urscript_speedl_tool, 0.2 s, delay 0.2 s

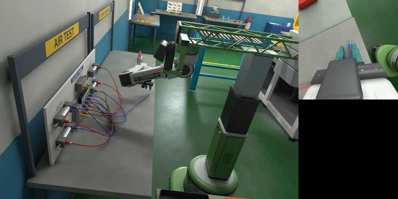R 101 875 1777, 12 87 48, 97 1 -26, 26. Base. Camera 953, 6 49 87, 99 -12 0

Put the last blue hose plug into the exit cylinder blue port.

speedl(in_tool([-0.014, -0.005, 0.027, -0.03, 0.00, 0.06]), a=5)
rq_move(184)
set_base([0.000, 0.000, 0.00])
